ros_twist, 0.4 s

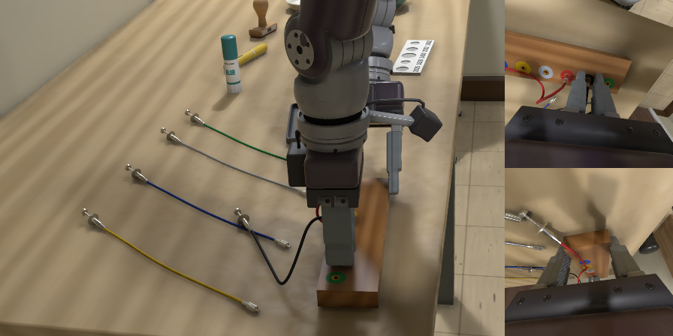R 483 -170 21, -13 53 -84, -97 -24 0, 60. L 453 -4 37, 0 0 -100, -26 97 0, 14. Camera 189 667 489, 42 -79 -44, -90 -42 -10

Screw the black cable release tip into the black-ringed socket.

right_twist: {linear: {x: 0.000, y: 0.000, z: 0.000}, angular: {x: 0.00, y: 0.00, z: 0.00}}
right_gripper: {position: 0.046}
left_twist: {linear: {x: 0.002, y: -0.007, z: 0.000}, angular: {x: -0.01, y: 0.01, z: 2.03}}
left_gripper: {position: 0.014}
